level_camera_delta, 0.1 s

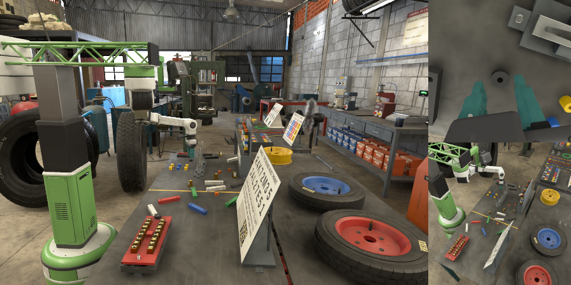R -160 543 1728, 0 100 0, 44 0 -90, 38. Base. Camera 588, 0 25 97, 100 -1 0

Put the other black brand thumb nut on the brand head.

R500519500 B500500500
